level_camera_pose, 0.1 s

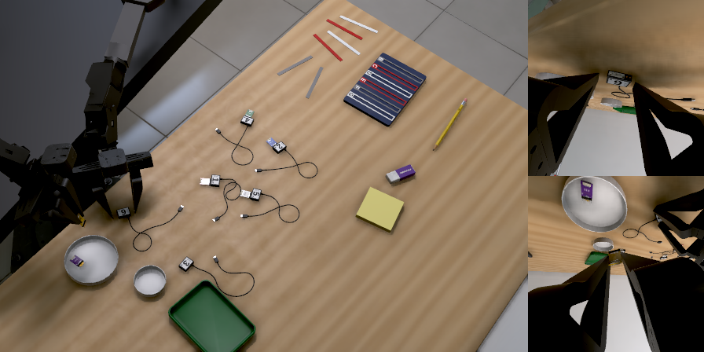R -250 1168 653, 66 73 -18, 10 16 98, 14. L -184 1263 722, 21 75 -63, 95 -1 31, 42. Camera 1279, 6 84 54, 100 -7 0
R438792413566573482510516598014 L454816430521575437595499531042

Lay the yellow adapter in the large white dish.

R438792413566573482510516598004 L454816431521575437595499531042
